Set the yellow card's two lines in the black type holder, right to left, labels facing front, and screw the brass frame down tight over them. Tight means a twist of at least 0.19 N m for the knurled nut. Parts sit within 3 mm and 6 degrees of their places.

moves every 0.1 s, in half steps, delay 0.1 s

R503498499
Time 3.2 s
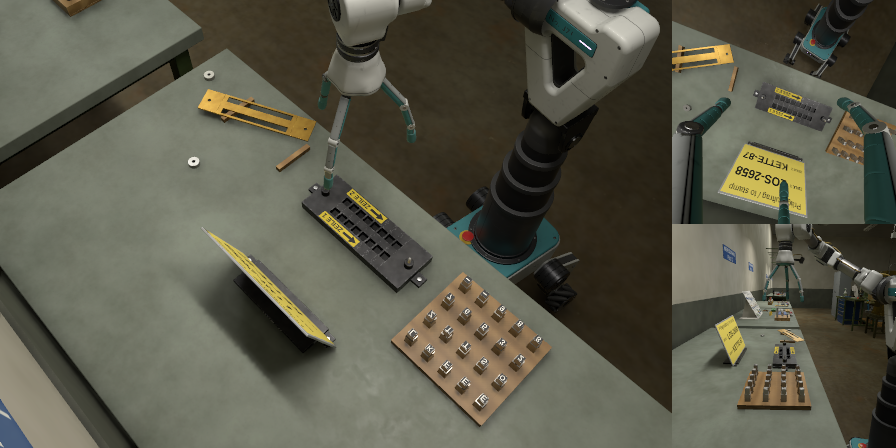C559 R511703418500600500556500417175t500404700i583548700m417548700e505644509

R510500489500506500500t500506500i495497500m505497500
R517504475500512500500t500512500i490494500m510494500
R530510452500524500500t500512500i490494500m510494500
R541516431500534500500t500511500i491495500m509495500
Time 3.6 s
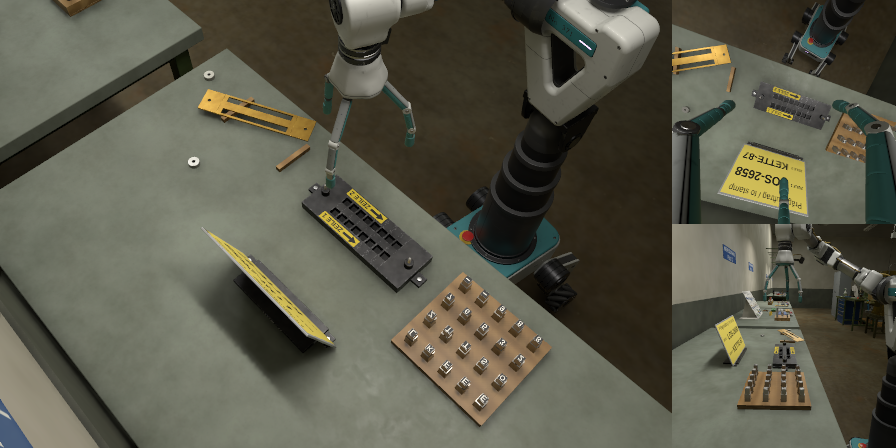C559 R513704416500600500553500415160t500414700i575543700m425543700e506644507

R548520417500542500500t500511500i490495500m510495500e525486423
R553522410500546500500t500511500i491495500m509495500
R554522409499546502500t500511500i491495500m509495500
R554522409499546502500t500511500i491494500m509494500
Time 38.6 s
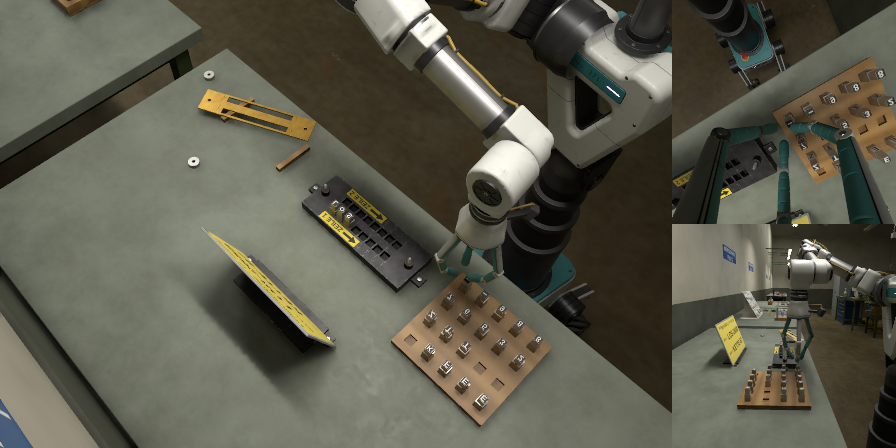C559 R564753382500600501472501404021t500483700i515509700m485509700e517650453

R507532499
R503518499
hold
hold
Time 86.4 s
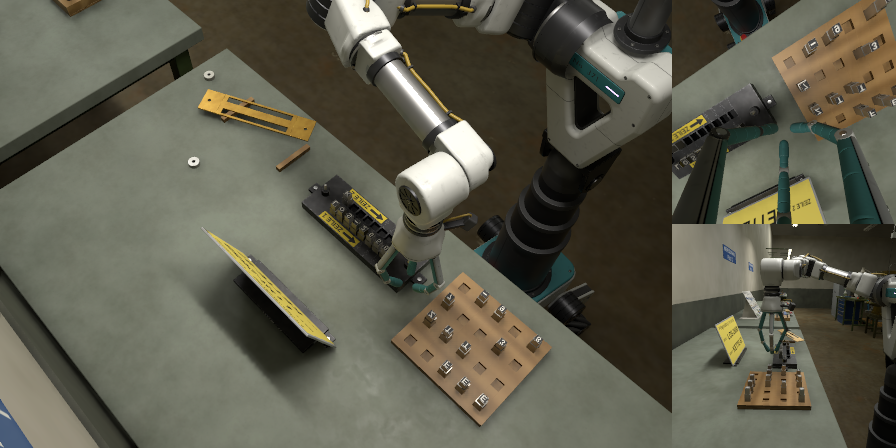C559 R539749371500600501472501404022t500483699i515509699m485509700e509664456

R565498378e557506385
R566498381e563506391
R566498381e569512391
R562500383e573518398
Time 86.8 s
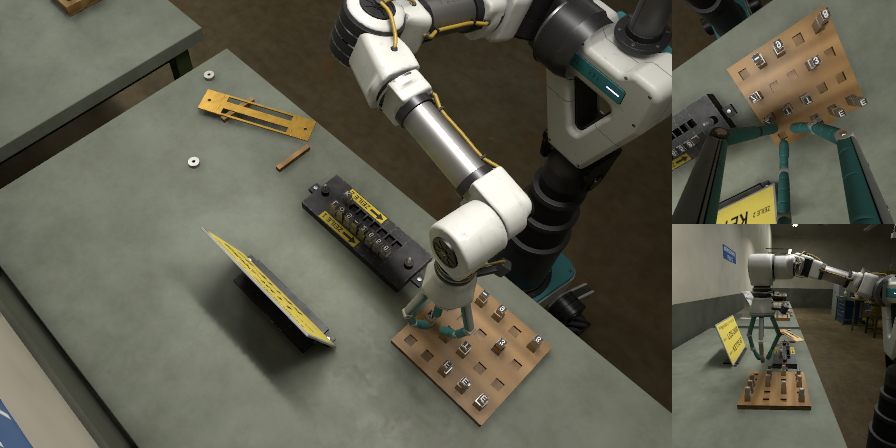C559 R548749354500600501472501404022t500483699i515509699m485509700e517665442

R557506394
R549518410
R535530439
R522540464
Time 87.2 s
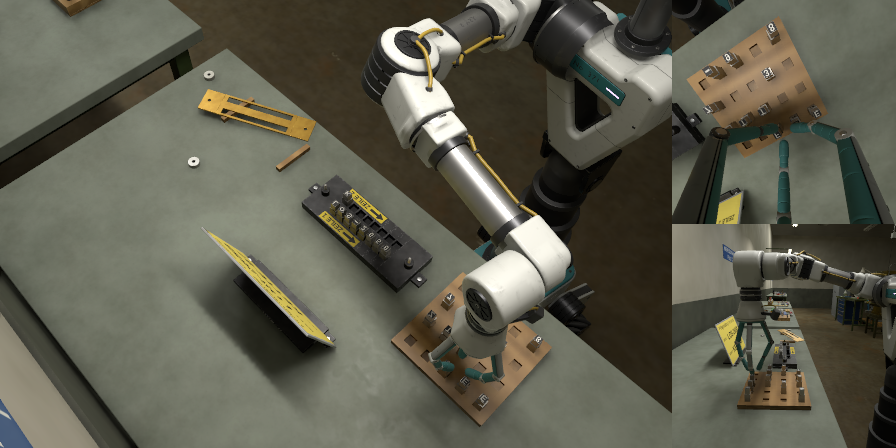C559 R557751337500600501472501404022t500483699i515509699m485509700e529668425

R510540485
R504536496
R503524499
hold
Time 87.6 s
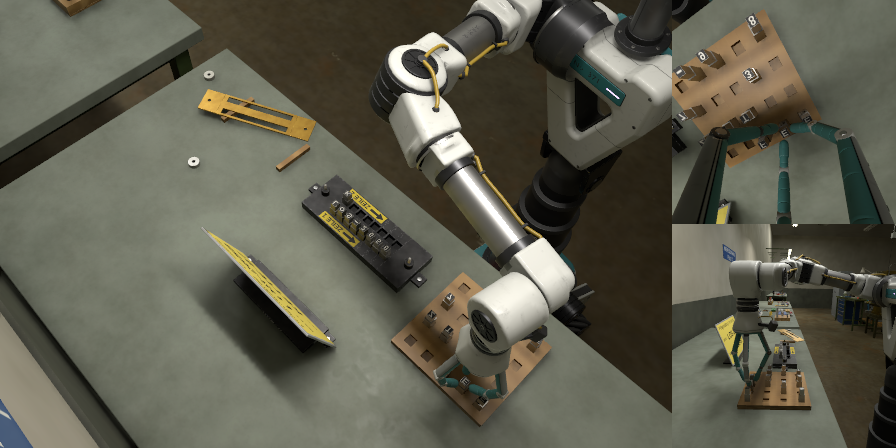C559 R559758334500600501472501404022t500483699i515509699m485509700e532674421

hold
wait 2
Rt500504500i496498500m505497499
hold
Rt500504500i496498500m505497500
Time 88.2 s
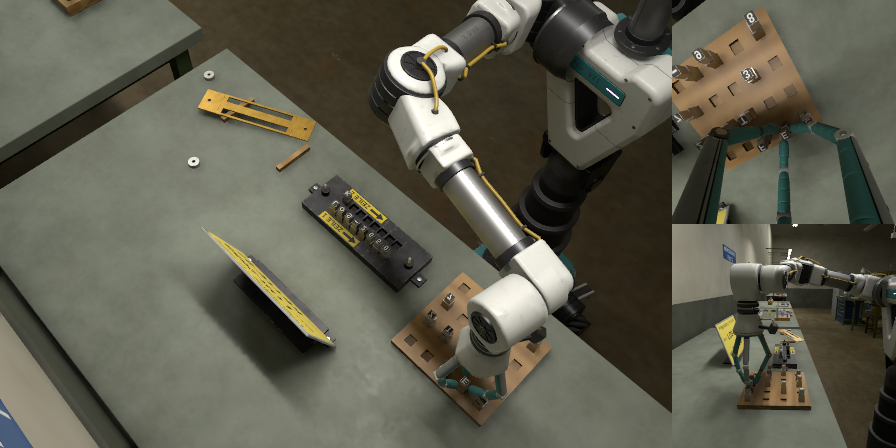C559 R559758334500600500472500404017t500486699i513508699m487507699e532674421

Rt500500501i496498500m499500500
Ri499500500m501500500
Rt500505498i495497498m506497497
Ri495497498m507496498
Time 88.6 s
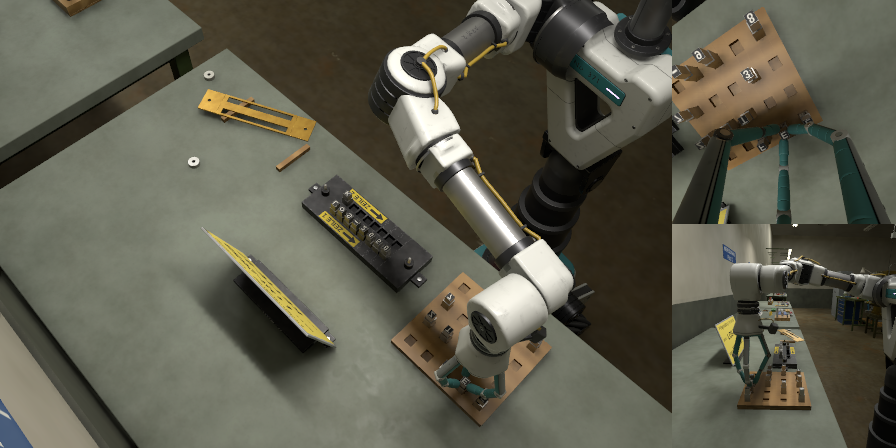C559 R559758334500600500472500404014t500486700i511507700m488507700e532674421

Rt500504498
R502488501i495497498m506496498
R502468501e504484502
R501438503e504466506
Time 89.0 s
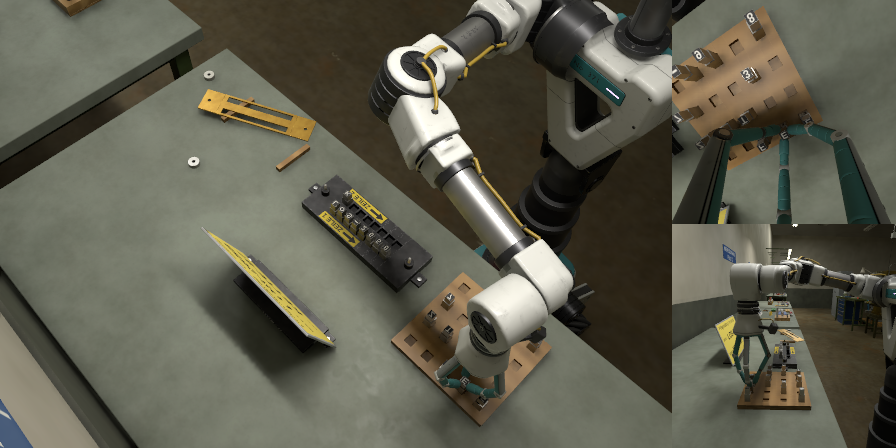C559 R559758334500600500472500404012t500487699i510506699m489507699e532674421

R498408508e505450513
R489406530
R471424564t500505499i494497498m507495498
R454452598i493496497m508494497
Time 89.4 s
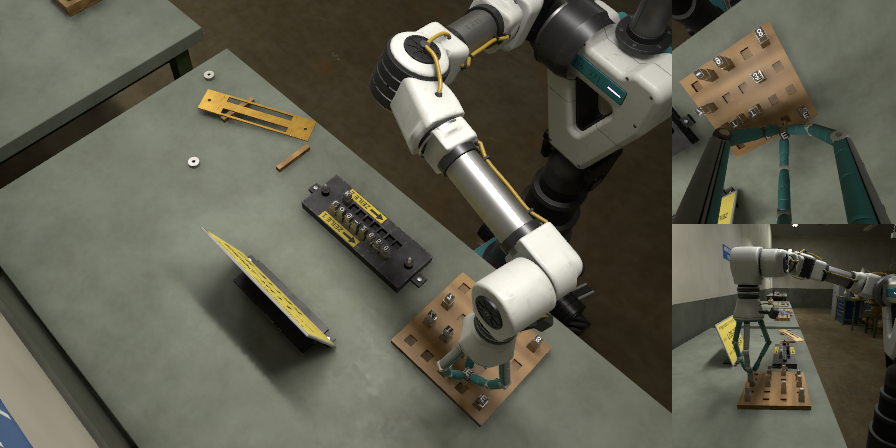C559 R558745336500600500472500404012t500487699i510506699m489507699e530665426

R442476618t500506498i492496497e420476608
R440490626e422484613
R440496626e428488618
R442498627e434496619
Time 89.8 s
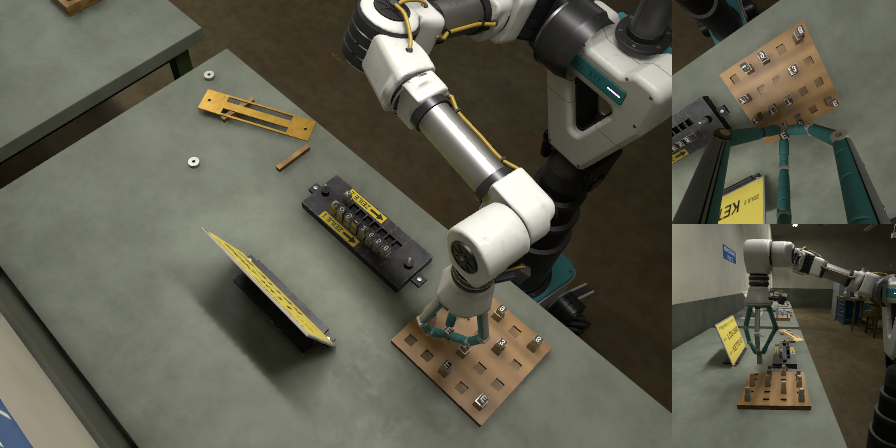C559 R548741354500600499472500404011t500487699i510506699m489506700e517661444

R441498625e442498621
R441500625e450500625
R441498625e457502628
R442498625e462508631
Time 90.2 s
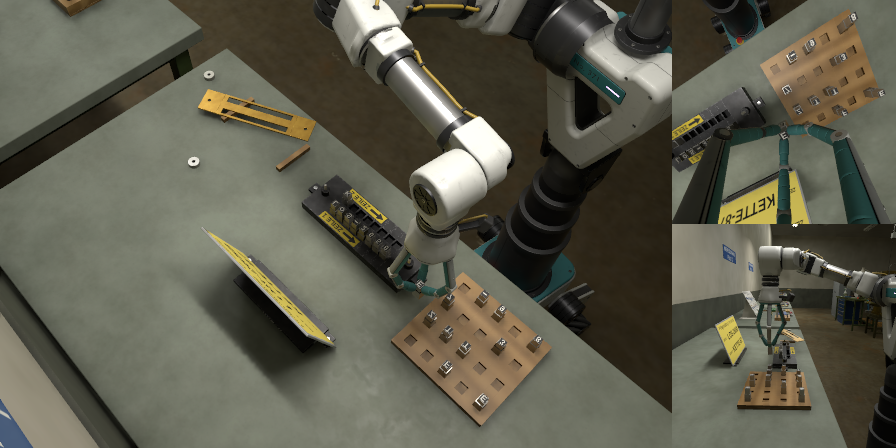C559 R538741375500600499472499404011t500487699i510506699m489506700e507661465

R442496625e471508631
R441498625e477512636
R442498623e485514638
R442498623e493518637
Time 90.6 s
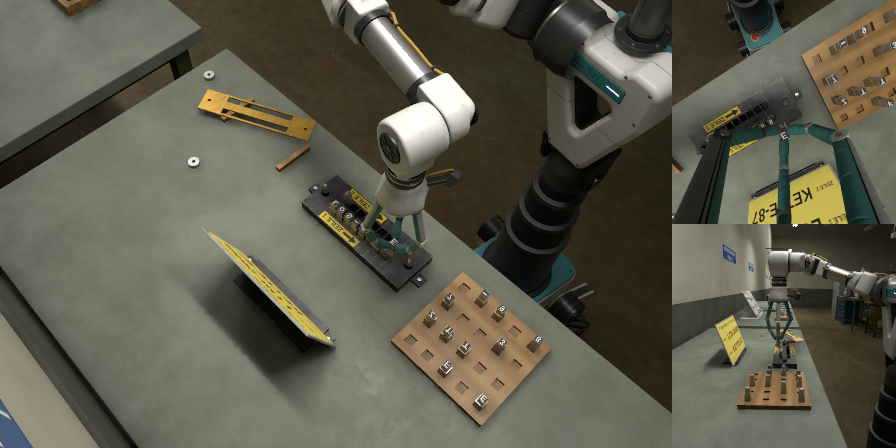C559 R529740393500600499472499404011t500487699i510506699m489506700e504661482

R442498623
R445502616t500505499i493496498m509494496
R451510603
R463522580
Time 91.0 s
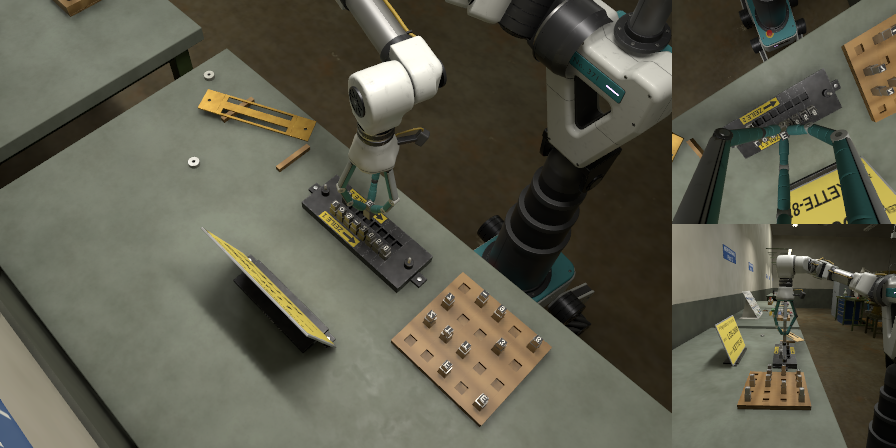C559 R517741416500600499472500404011t500487699i510506699m490506699e503666509

R477534551
R491542527
R497544510
R502534501
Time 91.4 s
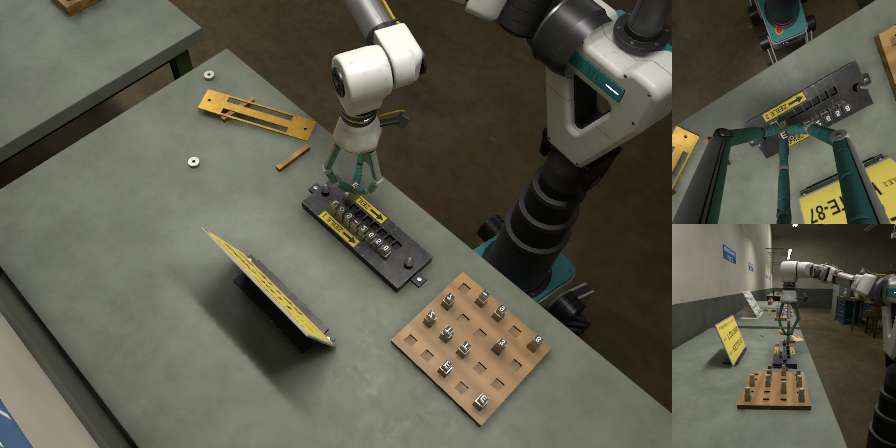C559 R513746425500600500472500404011t500487699i510505699m490506699e504670516

R503518499
hold
hold
hold
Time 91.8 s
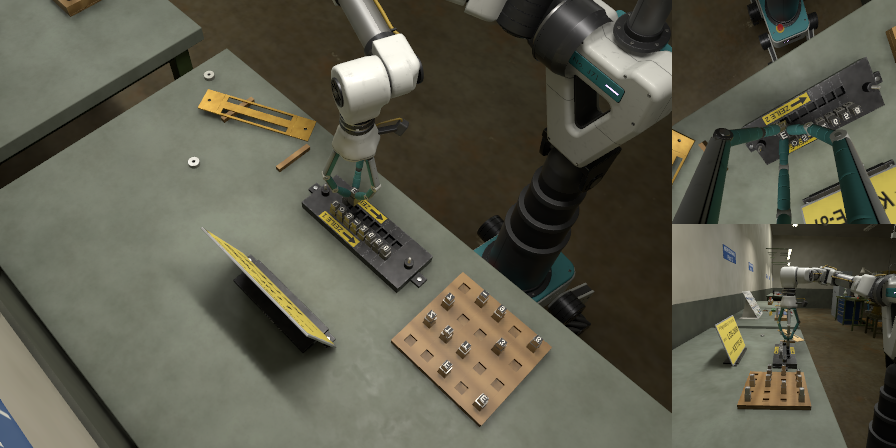C559 R513750425500600500472500404011t500487699i510505699m490506699e503672516

R504508497e501500503
R504516496
R506526496
R506528496
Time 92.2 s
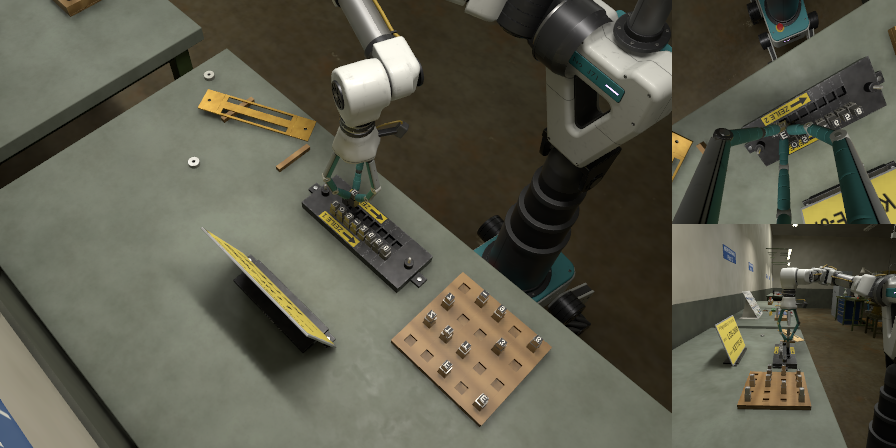C559 R513752425500600500472500404011t500487699i510505699m490506699e503672515

R505528498
R503524499
R503516499
hold
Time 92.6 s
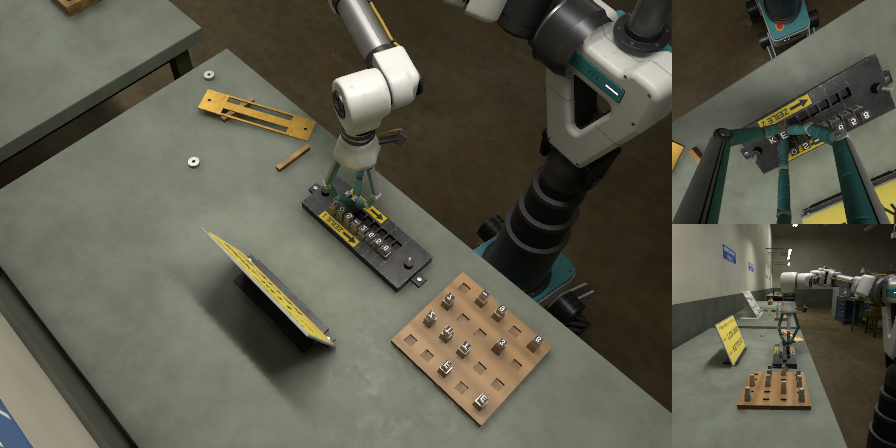C559 R513757425500600500472500404011t500487699i510505699m490506699e503675515

Ri493497497m508494496
hold
hold
Rt500503499i497499499m504497499
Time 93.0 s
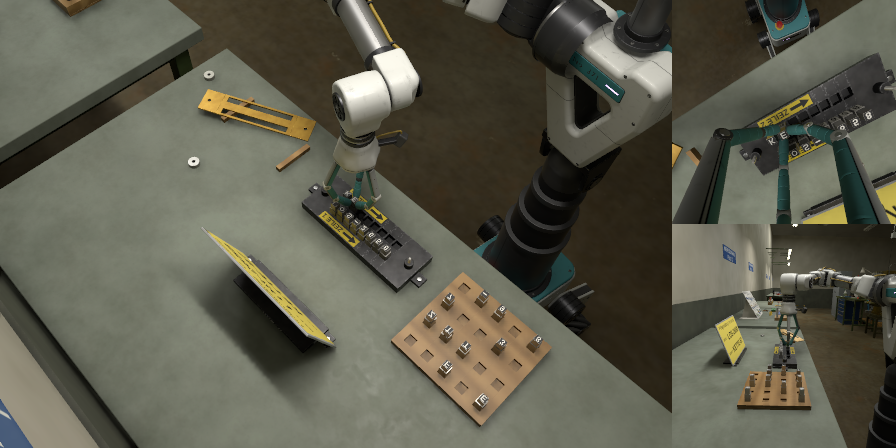C559 R513758424500600500472500404011t500487699i509505699m489506699e503675515

Rt500499500i500500501m500500501
Ri501500500m499500500
Rt500498500i501501500m499501500
Rt500498500i502501500m499501500
Rt500497500i503501500m498501500
Rt500499500i503502500
Rm498501500
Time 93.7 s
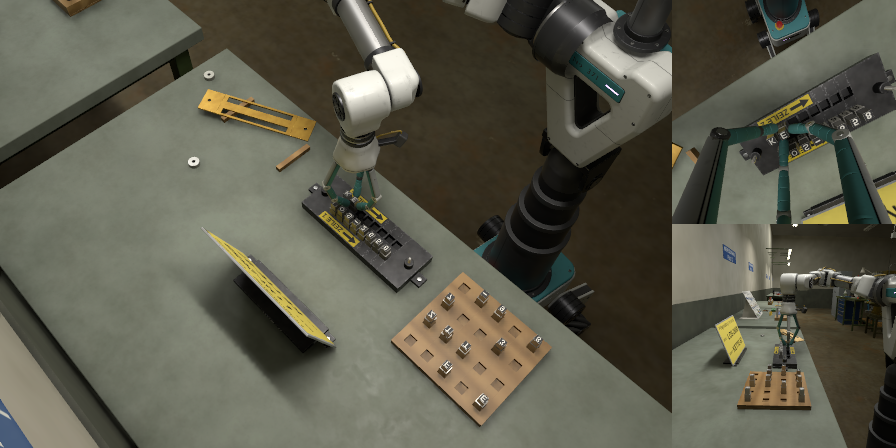C559 R513758424500600500472500404019t500483700i513507699m487507699e503675515

R503488499
R503468499
R513450482
R531446451
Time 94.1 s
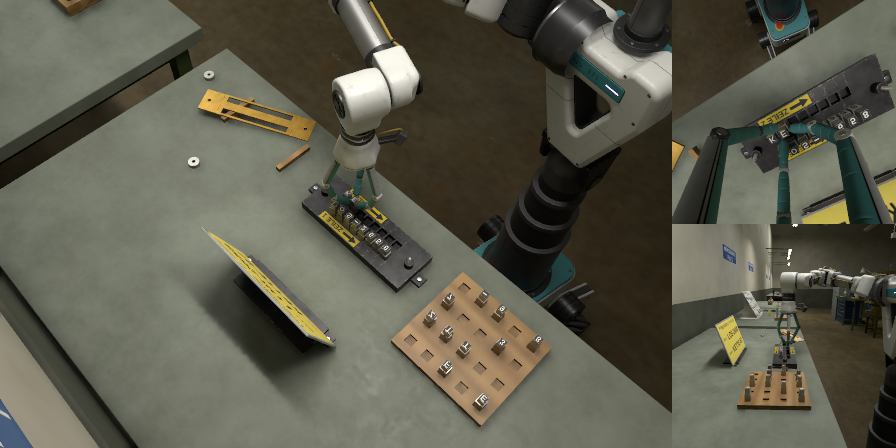C559 R513754424500600500472500404021t500483700i514508699m485508700e503673514

R552458417i501500500e492462418
R567474392
R573488380
R578494378
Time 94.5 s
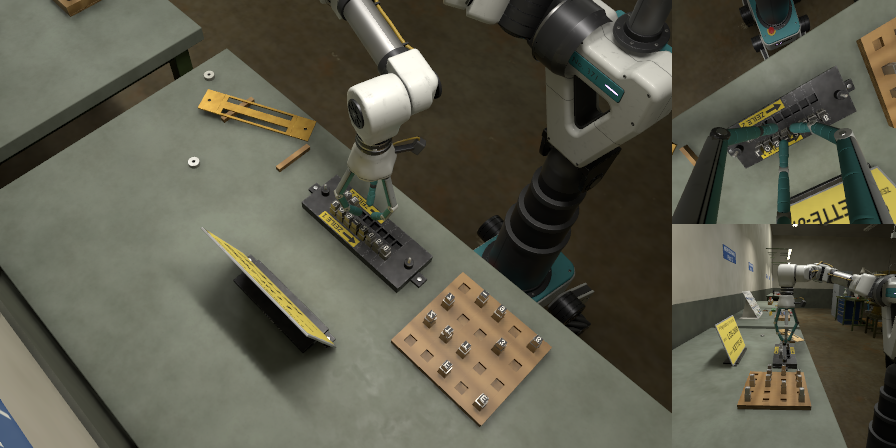C559 R522749409500600501472500404021t500483700i515508699m485508700e502667497

R576498377e507486368
R576498377
R576498377
R577498375
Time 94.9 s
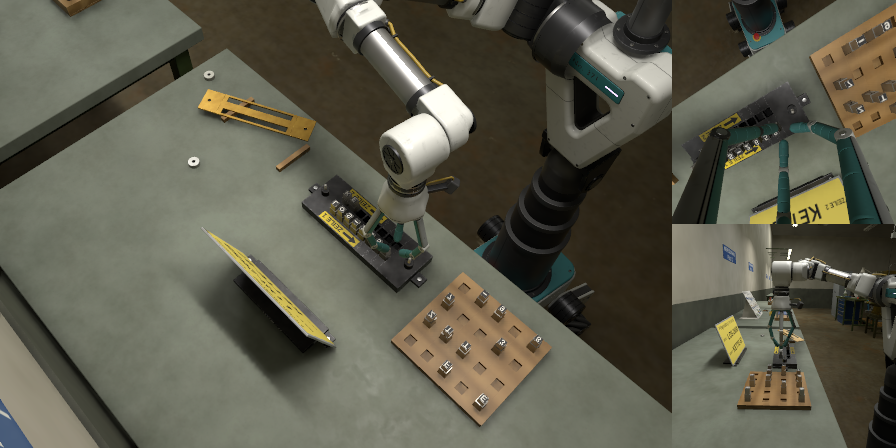C559 R535749389500600501472501404021t500483700i515508699m485508700e504665473

R576498377e536502373
R576498377e545502373
R573502384e548504385
R567510395e548508399
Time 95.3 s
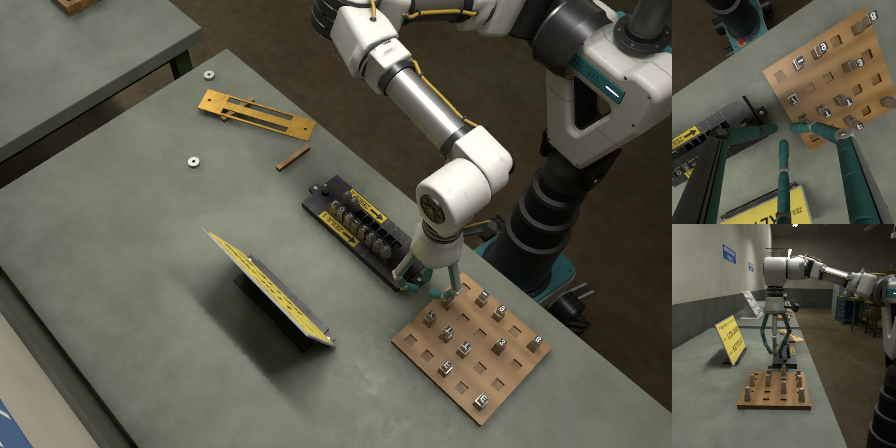C559 R545749371500600501472501404021t500483700i515508699m485508700e509665457

R552522417
R535534443
R520542469
R510542489
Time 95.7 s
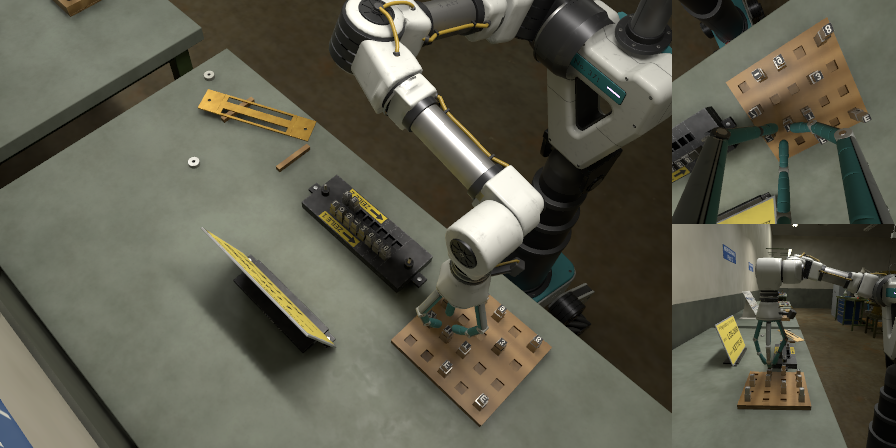C559 R554754357500600501472501404021t500483700i515508699m485508700e517668440

R504532497
R504518500
hold
hold
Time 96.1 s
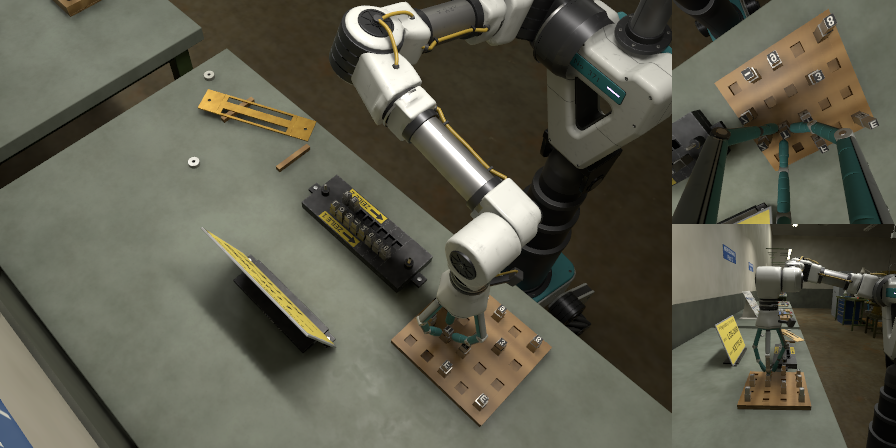C559 R554758357500600500472500404021t500483700i515508699m485508700e517671439

hold
Rt500503500i497499500m503499500
Rt500505500i496498500m505498500
Rt500505500i496498500
Rt500505500i496498500m505497500
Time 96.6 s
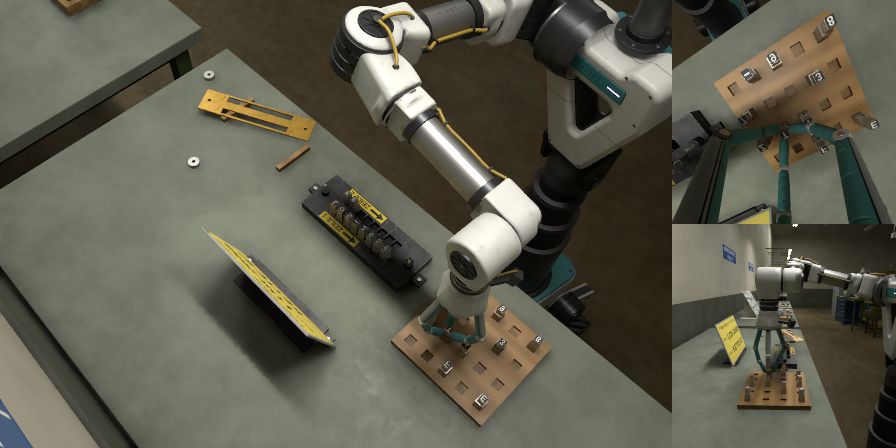C559 R554758357500600500472500404015t500487700i512507700m488507700e517671439

Rt500502499i498499499m502498499
Rt500505498i493496497m507495497
R503496499t500507497i490495496m510494496
R503480499i491495497
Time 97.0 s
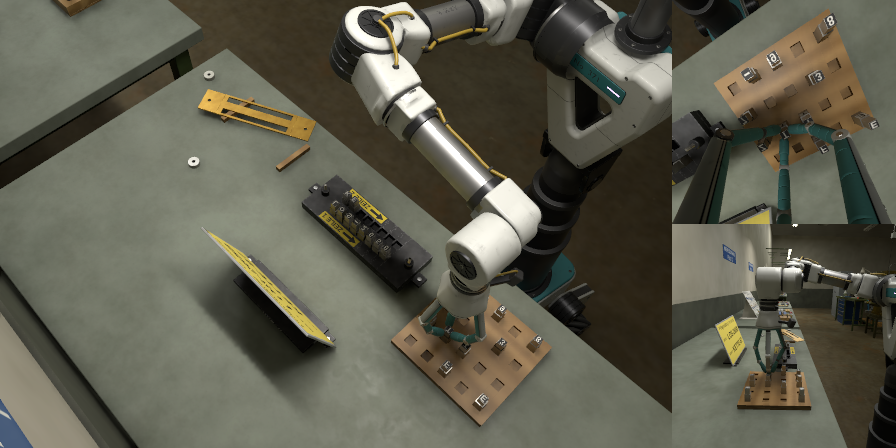C559 R554758357500600500472500404012t500488699i511506699m489507700e517671439

R502458501m509494496
R501426503t500505499i494496498m508495497
R496406512t500504499i495497498m506495497e503450521
R480412539t500505498i494497498m507495497
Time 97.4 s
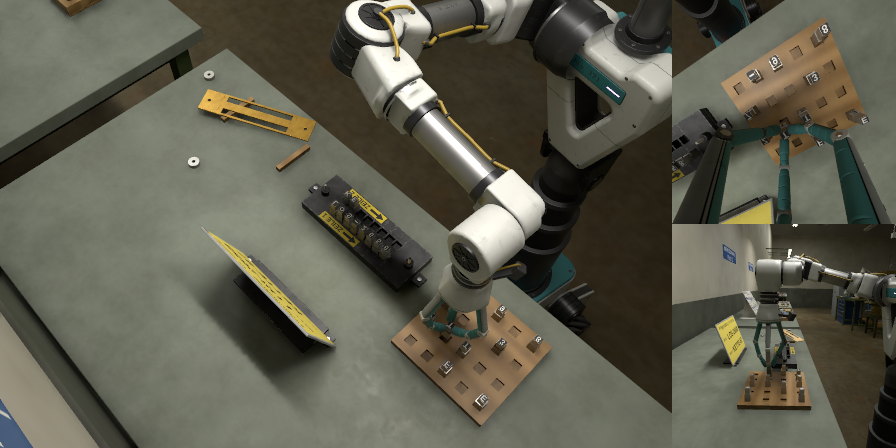C559 R554751357500600500472500404012t500488699i511506699m489507700e517668440

R462432573t500506498i493497498m508495497
R444462600t500507498i492496497m509494497
R435482613
R435494617m509494496e453500622
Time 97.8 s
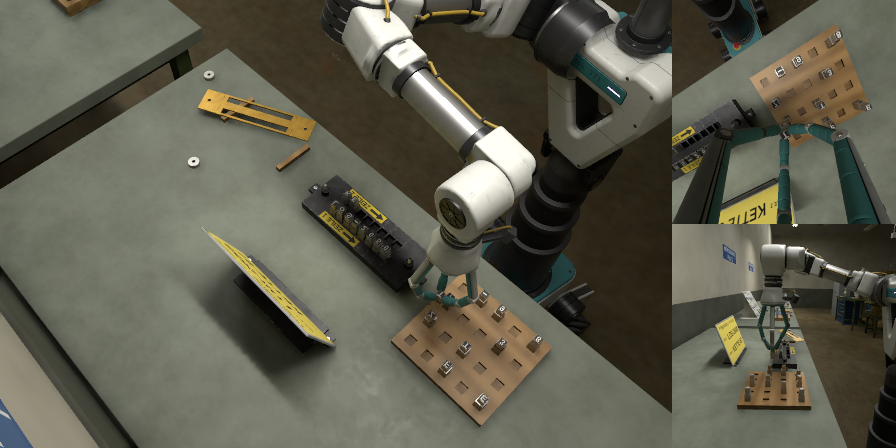C559 R545740371500600500472500404012t500488699i511506699m489507700e511661456

R437498618
R436498616
R436498616
R436498616e479512632
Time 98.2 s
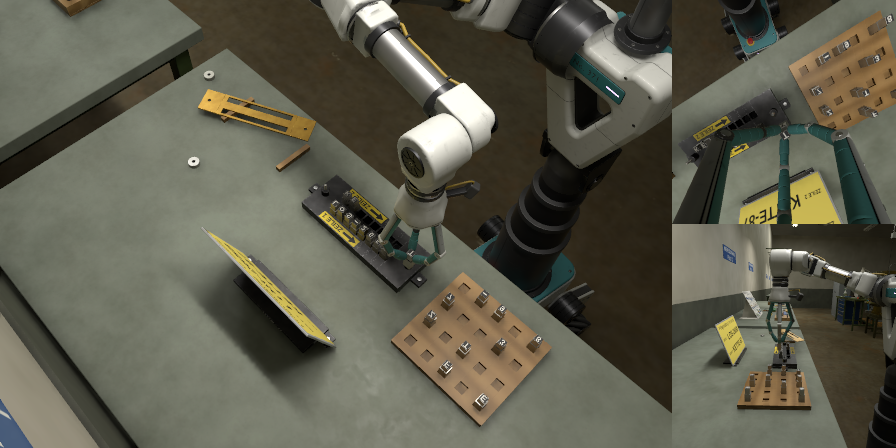C559 R534741390500600500472500404012t500488699i511506699m490507699e504662477

R436498616
R437498614
R441500611
R446508600
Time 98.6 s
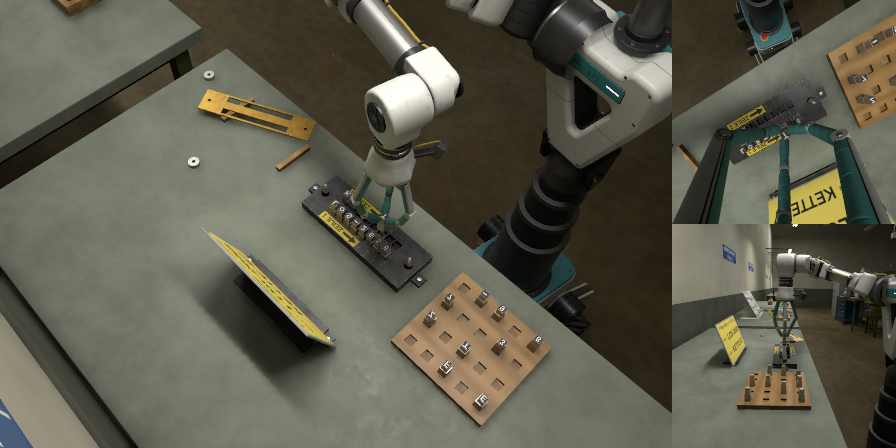C559 R523741409500600500472500404012t500488699i511506699m490507699e502665499

R454516584e507526599
R469530558
R484540532
R496544512
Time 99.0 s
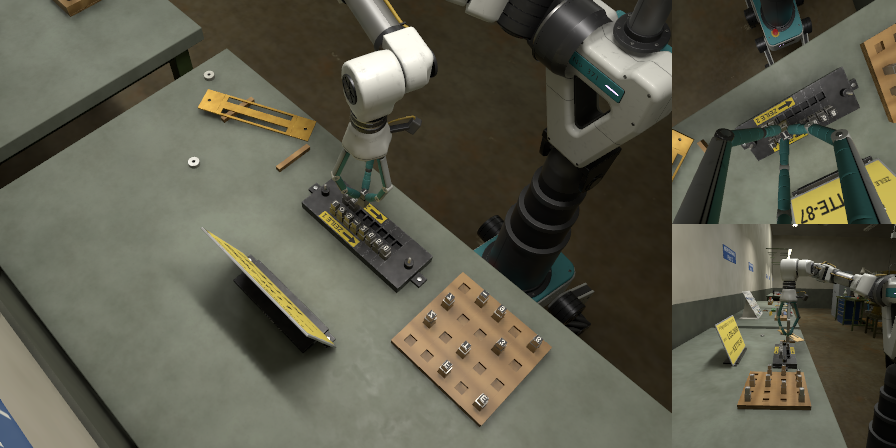C559 R517744420500600500472500404012t500488699i511506699m490507699e503668510

R501538503
R503524499
hold
hold
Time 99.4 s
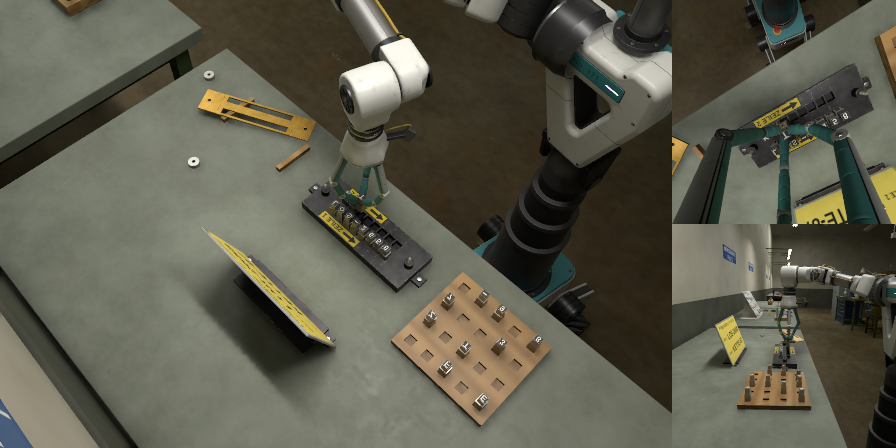C559 R516750421500600500472500404012t500488699i511506699m490507699e502672511

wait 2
R504508500i491496497m508493497
R504518500
R504526500
R504528500
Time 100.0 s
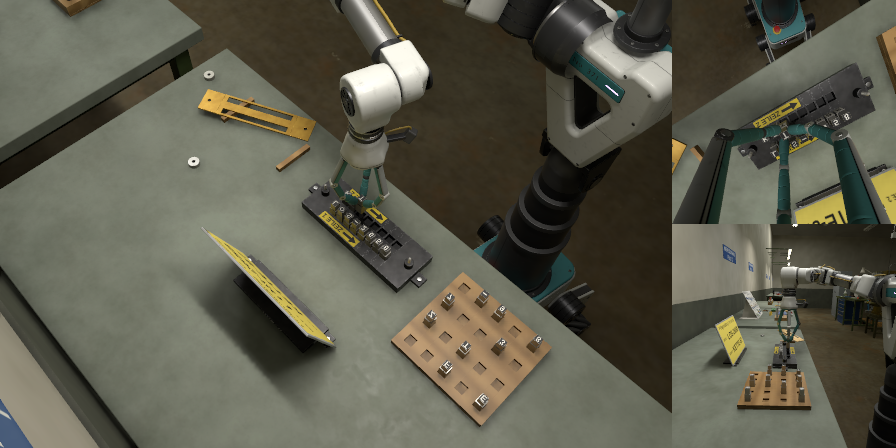C559 R516752421500600500472500404012t500488699i510506699m489506700e502674511

R503526499
R503524499
R503516499
R503508499
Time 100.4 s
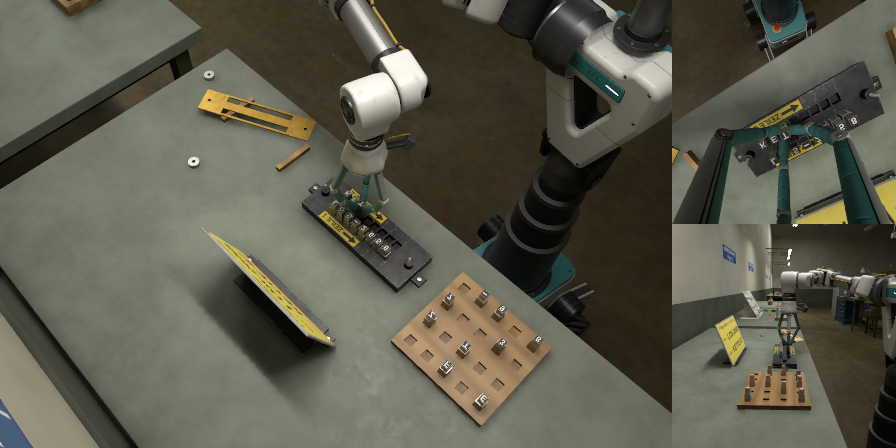C559 R517757421500600500472500404012t500488699i510506699m489506700e502675511

hold
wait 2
Rt500505498i495497498m507496497
Rt500502499i498499499m502499499
Rt500499500i501500500m499500500
